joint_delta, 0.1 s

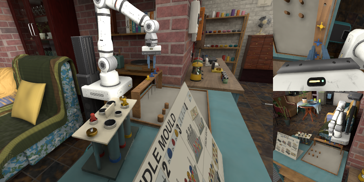R joints 6 -1 125 0 56 70, 415 -38 226, 0 0 -100, -97 -24 0, 22. Torso joints 502. Base. Camera 667 -841 416, -38 84 -39, 92 40 -5

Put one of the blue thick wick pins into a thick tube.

R502503503502494497500 B500500500
